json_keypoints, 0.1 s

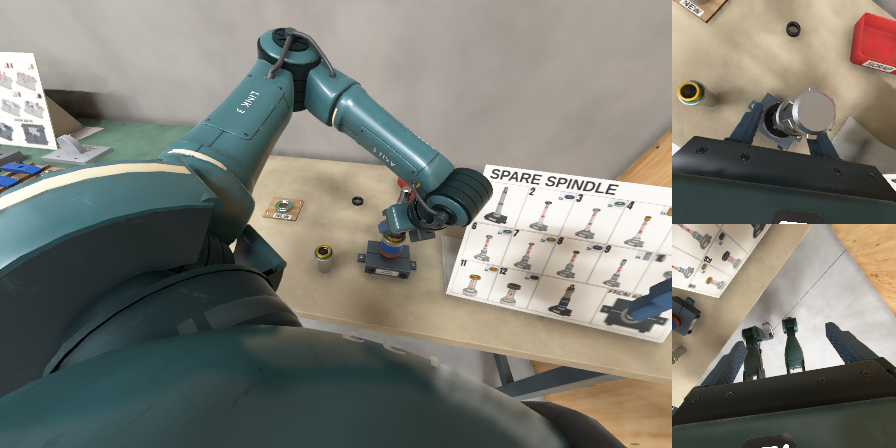R 387 -155 274, 0 0 -100, 0 -100 0, 110. L 422 212 143, 29 48 -83, 86 -52 0, 58. Base. Head 46 46. Camera 85 58 505, 48 50 -72, 72 -69 0
{"right": {"points": [387.4, -155.3, 394.4, 387.6, -89.9, 274.5, 387.4, -219.9, 274.2]}, "left": {"points": [387.4, 154.2, 242.3, 455.3, 191.8, 142.8, 388.8, 232.1, 143.0]}, "base": [0.0, 0.0, 0.000], "head": [0.804, 0.803]}

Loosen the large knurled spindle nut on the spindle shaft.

{"right": {"points": [387.2, -154.9, 394.5, 387.4, -89.6, 274.6, 387.2, -219.6, 274.3]}, "left": {"points": [364.6, 179.1, 242.2, 442.2, 179.1, 142.7, 403.5, 246.5, 142.9]}, "base": [0.0, 0.1, 0.000]}
